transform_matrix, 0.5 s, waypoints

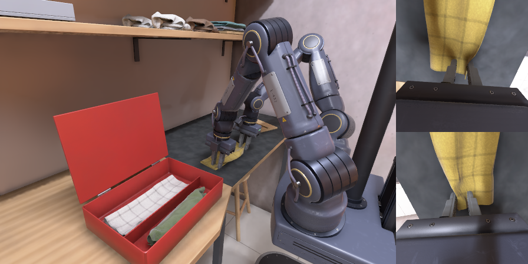R 401 -183 16, 11 -1 -99, 99 -10 11, 21. L 422 35 15, 11 -1 -99, -99 9 -11, 21. Base. Camera 56 736 471, 51 -77 -38, -83 -56 2
right matrix: 0.097 0.990 0.105 0.401 0.995 -0.096 -0.014 -0.183 -0.004 0.106 -0.994 0.016; gripper: 0.021
left matrix: -0.093 -0.990 0.107 0.422 -0.996 0.093 -0.009 0.035 -0.001 -0.108 -0.994 0.015; gripper: 0.021
base: 0.000 0.000 0.000

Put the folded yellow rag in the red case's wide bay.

right matrix: 0.096 0.983 0.156 0.406 0.995 -0.095 -0.012 -0.183 0.003 0.156 -0.988 0.016; gripper: 0.009
left matrix: -0.094 -0.983 0.159 0.428 -0.996 0.093 -0.014 0.034 -0.001 -0.159 -0.987 0.015; gripper: 0.009
